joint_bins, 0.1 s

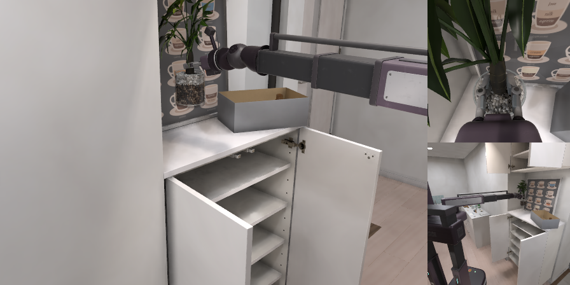R joints 50 138 170 43 -19 -44, 709 -717 268, 78 -58 -24, -60 -80 0, 25. Torso joints 941. Camera 634 598 483, 0 -94 -34, -100 0 1

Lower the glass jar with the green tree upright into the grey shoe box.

132 128 128 118 130 139 0 128
